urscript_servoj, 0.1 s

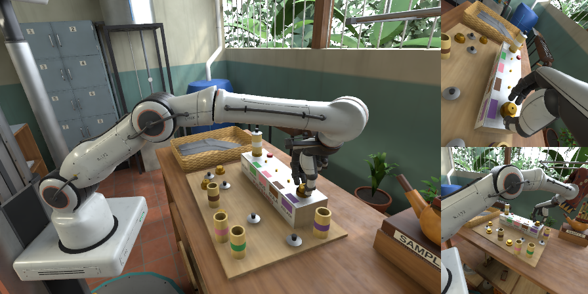R joints 6 51 47 3 106 -136, 746 56 136, 1 0 -100, -3 100 0, 39, tips 21 36 177, 34 97 178, 9 97 178, -14 57 94, -30 56 84. Torso joints 434. Base. Camera 518 -566 568, -3 91 -42, 100 0 -7
servoj([0.1099, 0.8871, 0.8259, 0.0548, 1.8550, -2.3702])
rq_move(182)
set_thumb([0.021, 0.036, 0.177])
set_index([0.034, 0.097, 0.178])
set_middle([0.009, 0.097, 0.178])
set_ring([-0.014, 0.057, 0.094])
set_little([-0.030, 0.056, 0.084])
set_torso([0.434])
set_base([0.000, 0.000, 0.0000])

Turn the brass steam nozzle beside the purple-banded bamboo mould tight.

servoj([0.1101, 0.8904, 0.8213, 0.0525, 1.8599, -2.3673])
rq_move(184)
set_thumb([0.021, 0.038, 0.177])
set_index([0.034, 0.094, 0.178])
set_middle([0.009, 0.095, 0.178])
set_base([0.000, 0.000, 0.0001])
